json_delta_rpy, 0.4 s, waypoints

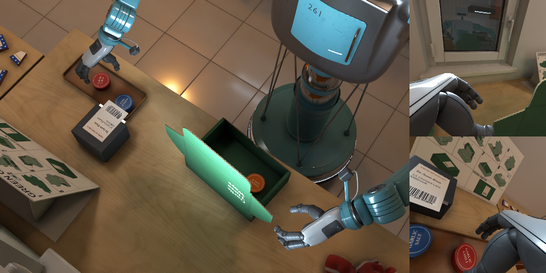R 544 -496 76, 0 1 -100, 87 -49 -1, 80, tips 15 -1 124, 21 94 125, 4 94 126. L 644 209 242, 2 -71 -71, -100 -3 0, 44, tips 15 -18 124, 21 -77 126, 4 -76 125. Base. Camera 992 265 1382, -32 -27 -91, -60 80 -2

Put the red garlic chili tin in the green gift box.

{"right": {"position": {"x": 2.2, "y": -13.0, "z": -15.0}, "rotation": {"roll": -0.6, "pitch": -0.4, "yaw": -0.5}, "thumb": {"thumb_x": 0.1, "thumb_y": 0.1, "thumb_z": 0.0}, "index": {"index_x": -0.1, "index_y": -0.3, "index_z": -0.1}, "middle": {"middle_x": 0.0, "middle_y": 0.2, "middle_z": 0.0}}, "left": {"position": {"x": 0.2, "y": 0.2, "z": -0.1}, "thumb": {"thumb_x": 0.1, "thumb_y": 0.0, "thumb_z": 0.0}, "index": {"index_x": 0.0, "index_y": 0.2, "index_z": 0.0}, "middle": {"middle_x": 0.0, "middle_y": -0.1, "middle_z": 0.0}}, "base": {"forward": -0.1, "left": 0.0, "turn_left": 0.0}}
